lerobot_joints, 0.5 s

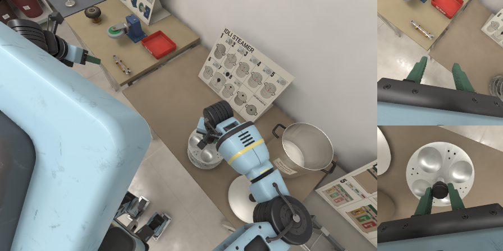R joints 90 31 -86 94 -100 89 -132, 480 -143 168, 0 -1 -100, -25 97 -1, 33. L joints 68 73 -37 131 -114 94 57, 433 372 350, 57 9 -82, 17 -99 0, 55. Torso joints 502. Base. Camera 207 -203 852, 36 22 -91, 55 -83 2
{"right_j1.pos": 89.9, "right_j2.pos": 31.4, "right_j3.pos": -85.8, "right_j4.pos": 94.3, "right_j5.pos": -100.4, "right_j6.pos": 89.4, "right_j7.pos": -131.6, "right_grip.pos": 30, "left_j1.pos": 68.0, "left_j2.pos": 73.2, "left_j3.pos": -36.6, "left_j4.pos": 130.6, "left_j5.pos": -114.1, "left_j6.pos": 94.1, "left_j7.pos": 57.0, "left_grip.pos": 50, "t1.pos": 502.0, "forward.pos": 0.0, "left.pos": 0.0, "turn_left.pos": 0.0}

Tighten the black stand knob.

{"right_j1.pos": 87.9, "right_j2.pos": 31.3, "right_j3.pos": -83.3, "right_j4.pos": 94.6, "right_j5.pos": -102.5, "right_j6.pos": 91.0, "right_j7.pos": -66.1, "right_grip.pos": 21, "left_j1.pos": 68.2, "left_j2.pos": 73.1, "left_j3.pos": -36.5, "left_j4.pos": 130.6, "left_j5.pos": -114.1, "left_j6.pos": 94.3, "left_j7.pos": 57.0, "left_grip.pos": 50, "t1.pos": 501.3, "forward.pos": 0.0, "left.pos": 0.2, "turn_left.pos": 0.0}
